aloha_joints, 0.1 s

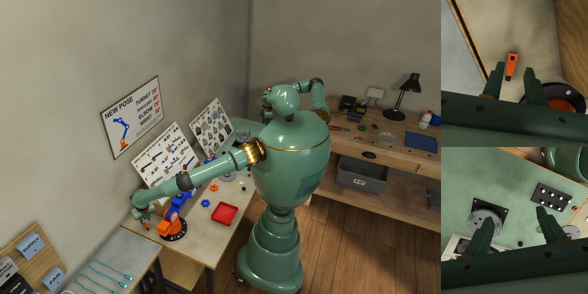R joints 112 49 -119 111 -108 84 -29, 436 -240 248, 1 1 -100, -89 45 0, 65. L joints 52 76 -90 45 -72 56 -58, 331 707 55, 16 0 -99, 0 -100 0, 31. Torso joints 408. Base. Camera -744 947 1354, 65 -45 -62, -57 -82 -1
[0.904, 1.324, -1.569, 0.794, -1.257, 0.969, -1.018, 0.28, 1.962, 0.848, -2.085, 1.930, -1.884, 1.463, -0.514, 0.59, 0.408, 0.000, 0.000, 0.000]

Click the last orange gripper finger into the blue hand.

[0.899, 1.319, -1.570, 0.794, -1.256, 0.959, -1.014, 0.28, 1.961, 0.847, -2.085, 1.929, -1.884, 1.463, -0.514, 0.59, 0.408, 0.000, 0.000, 0.000]
